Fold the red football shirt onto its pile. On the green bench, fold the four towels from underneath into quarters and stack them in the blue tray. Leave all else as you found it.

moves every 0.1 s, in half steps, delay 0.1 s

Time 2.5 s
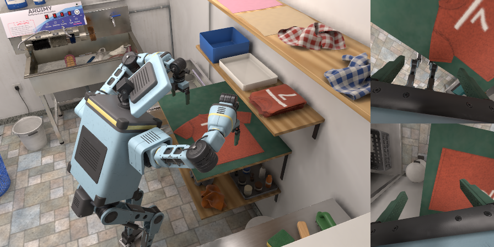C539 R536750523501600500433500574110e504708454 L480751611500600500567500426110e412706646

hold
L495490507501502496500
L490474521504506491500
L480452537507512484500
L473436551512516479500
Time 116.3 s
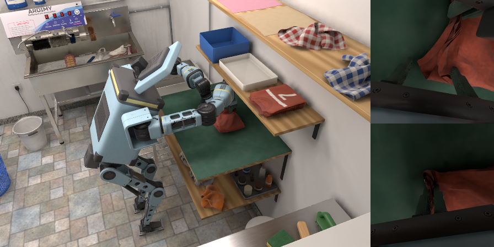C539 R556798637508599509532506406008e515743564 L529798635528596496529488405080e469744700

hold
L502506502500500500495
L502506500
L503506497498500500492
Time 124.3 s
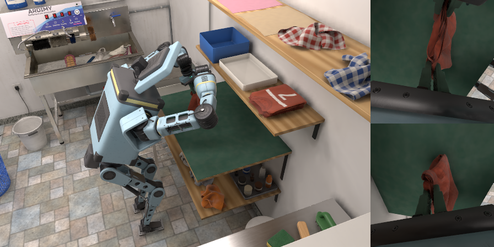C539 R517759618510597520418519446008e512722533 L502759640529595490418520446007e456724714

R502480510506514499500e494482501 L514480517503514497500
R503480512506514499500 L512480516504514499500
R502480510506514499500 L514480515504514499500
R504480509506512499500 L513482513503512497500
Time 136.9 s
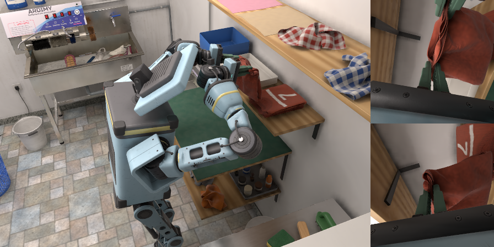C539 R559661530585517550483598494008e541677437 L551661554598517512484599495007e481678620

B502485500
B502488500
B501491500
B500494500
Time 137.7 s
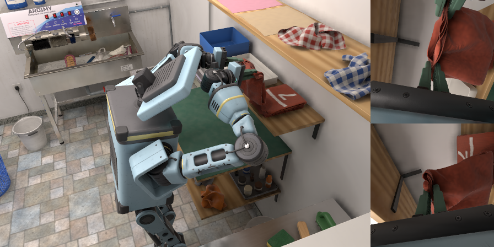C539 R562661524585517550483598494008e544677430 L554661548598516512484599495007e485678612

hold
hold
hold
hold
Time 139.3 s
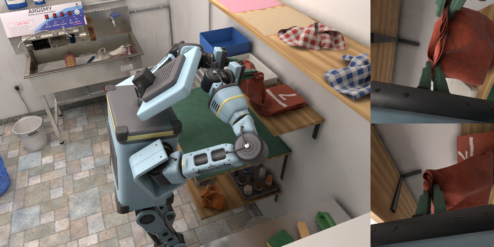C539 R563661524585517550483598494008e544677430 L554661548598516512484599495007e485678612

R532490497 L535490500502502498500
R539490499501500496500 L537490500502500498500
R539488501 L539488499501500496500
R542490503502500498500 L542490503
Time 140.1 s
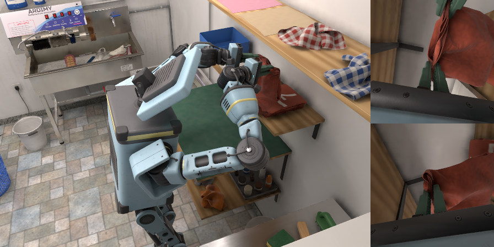C539 R580658525585514550487599495008e546681428 L572658550598514511487599496007e489680608

R559498517502500498500 L561500517501500496500
R564498518501500496500e503506514 L564498520
R566500520 L566498520
R566500520 L566500520
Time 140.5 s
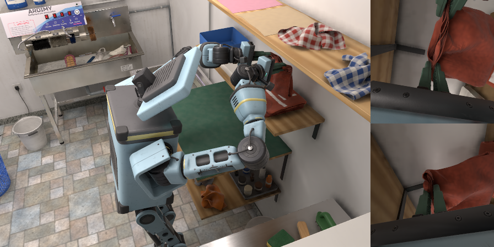C539 R594658529586512550489599496008e547683431 L586657554599512511489599496007e492683606

R564500520502500498500 L564502520502500498500e514504482
R562498519 L562498519501500496500e512500481
R555500518 L555496518
R549498516 L551498515
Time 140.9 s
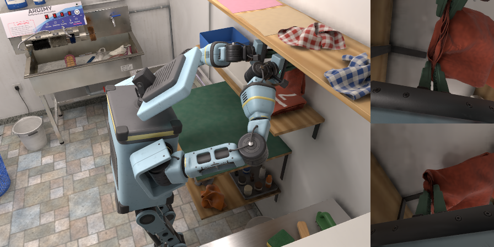C539 R608658533586511550489599496008e548685437 L600657558599511511490599497007e495684602

R544502515 L544502515
R538500512 L538502512
R531502511 L533502509
R529504510 L529504510
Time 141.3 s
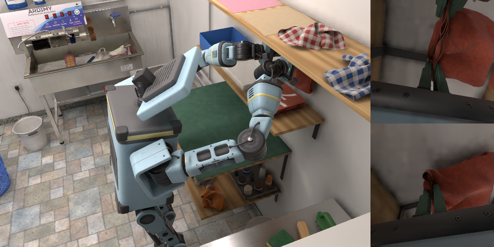C539 R617658536586511550489599496008e548685443 L609658561599510511490599497007e498684597

R526506508 L525508509500500500500
R522510507 L522510507
R520512506500500500500 L520510506
R517510504 L518510506500500500500
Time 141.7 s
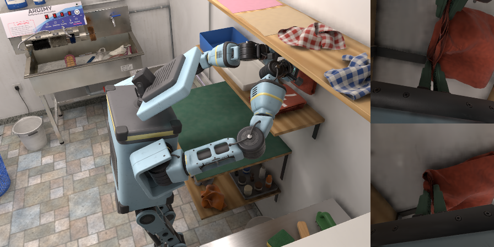C539 R623660538586511550489599496008e548686447 L614660563599511511490599497007e500685593

R513508505 L513508505
R509508504500500502500 L509508504498500500500
R505504503 L507504503
L502500500500500500500
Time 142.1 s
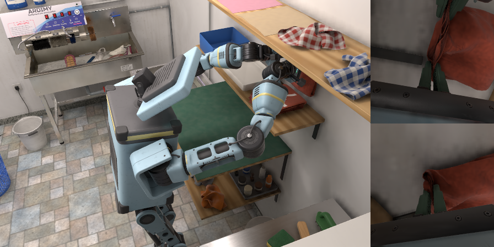C539 R626662539586512550488599496008e548687449 L617662564599512511489599496007e501686592

hold
hold
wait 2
R500508500 L500508500500500500500
R500516498 L500516500
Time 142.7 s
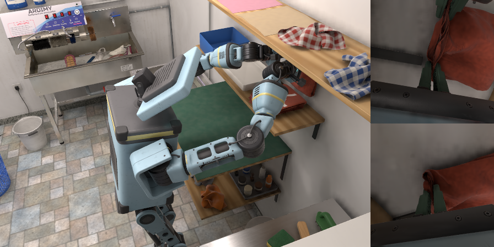C539 R626662539586512550488599496008e548687449 L617662564599512511489599496007e501686591

R500520498500500500500 L498520500500500502500
R498520498498500502500 L498520498
R494520499 L496520499498500502500
R491520498 L492520500
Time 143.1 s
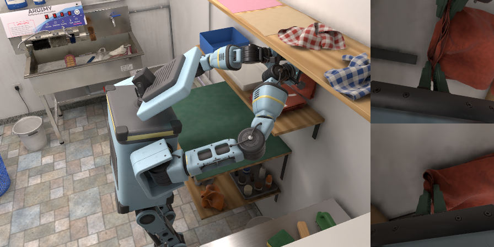C539 R625665539586513550487599496008e548689448 L617665563599513511487599496007e501688593

R485518495500500502500e502504481 L485518495
R478518493 L477518491500500502500
R471516490498500502500 L469518491499500504500
R467520489499500504500 L467518489
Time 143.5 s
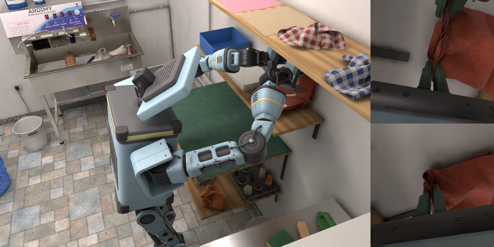C539 R622670538585515550486599496008e549690444 L614670562598515511486599496007e500690596

R467518489499500504500 L467520489498500502500e489502523
R471522490 L469520491499500504500
R473522490499500504500 L471518490499500504500
R471522490497500507500 L471522490497500505500
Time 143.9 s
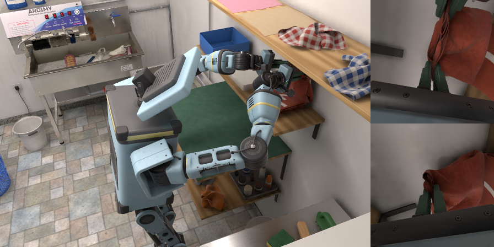C539 R615674535585517550483598495008e549692439 L607674560598518511483598494007e498691601

R469520491 L471522490497500505500
R469522491499500504500 L469522491499500506500
R471522490499500504500 L469524491
R471522490499500504500 L471524490499500504500
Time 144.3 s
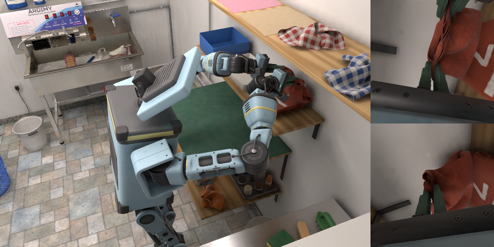C539 R608679533584522550479598493008e550694435 L600679558597522511479598493007e496693604

R472526492 L474526492
R473526490 L474524492
R475526491 L474526492
R475526491e498506484 L475524491
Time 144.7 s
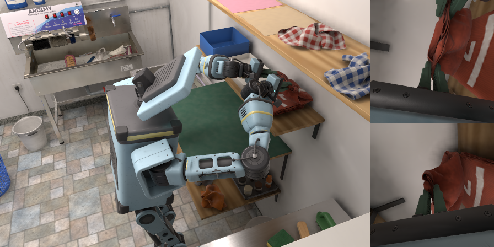C539 R602684531584523550477597493008e550696432 L594684556597524510477597492007e495695607

R475526491 L475526491
R477526491 L475526491
R480528492 L478528493
R480526494 L482528494
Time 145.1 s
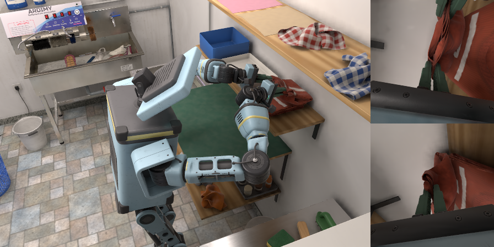C539 R597690529584524550477597493008e550698429 L588689554597523510477597493007e494698609

R483526496 L484524493
R485526495 L485524495
R487522495 L485524495
R487522497500500498500 L487524497
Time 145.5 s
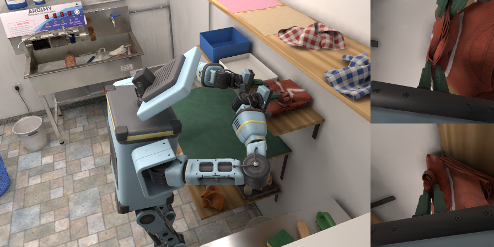C539 R593695528584523549477597493008e550701427 L585695553597523510477597493007e493701611

R489522496 L489522496500500498500
R489522496502500498500 L491522496e497508507
R491520496 L491520498502500498500
R493520497502500498500 L491518498501500496500
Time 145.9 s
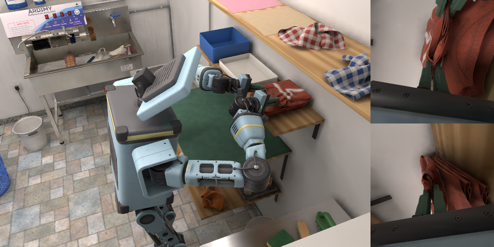C539 R590700527584522550478597493008e550704425 L582700552597523510478597492007e492704612

R494516499 L493518497
R494516499500498498500 L496516499502500498500
R496512499500498498500 L498508498
R498510500500500500500
